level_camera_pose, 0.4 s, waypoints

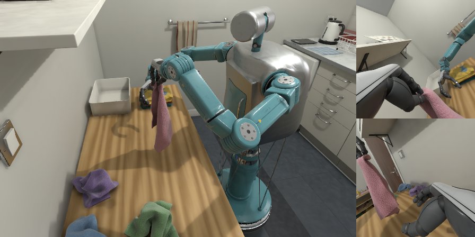R -128 573 1011, 50 46 -73, -82 -2 -57, 56, tips 15 11 124, 21 83 125, 4 82 126. L -87 373 825, -29 86 41, 49 50 -71, 0, tips 16 -33 123, 21 -47 124, 4 -43 123. Base. Camera 772, 0 56 83, 100 0 0
R468643503550546427418498443056t500500500i500500500m500500500 L478593456471586541549550429000t500500500i500500500m500500500 B500500500

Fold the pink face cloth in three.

R468642494555539426420499440057 L478593456479586546536550421000t504463481i496526485m502509494
